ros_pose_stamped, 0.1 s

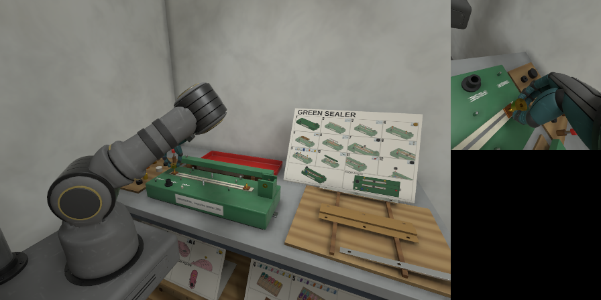R 446 124 102, 0 0 -100, -29 96 0, 17, tips 13 24 104, 20 54 105, 6 52 105. Base. Camera -162 -403 437, 84 43 -34, 44 -90 -3
pose: {position: {x: 0.4461, y: 0.1236, z: 0.1025}, orientation: {x: 0.148, y: -0.989, z: 0.001, w: 0.000}}
gripper: {position: 0.0172}
thumb: {thumb_x: 0.0128, thumb_y: 0.0236, thumb_z: 0.1042}
index: {index_x: 0.0197, index_y: 0.0544, index_z: 0.1055}
middle: {middle_x: 0.0055, middle_y: 0.0524, middle_z: 0.1046}
base: {forward: 0.0000, left: 0.0000, turn_left: 0.000}

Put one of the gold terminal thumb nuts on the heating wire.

pose: {position: {x: 0.4470, y: 0.1229, z: 0.0960}, orientation: {x: 0.148, y: -0.989, z: 0.001, w: 0.000}}
gripper: {position: 0.0025}
thumb: {thumb_x: 0.0137, thumb_y: 0.0336, thumb_z: 0.1014}
index: {index_x: 0.0189, index_y: 0.0491, index_z: 0.1042}
middle: {middle_x: 0.0053, middle_y: 0.0486, middle_z: 0.1037}
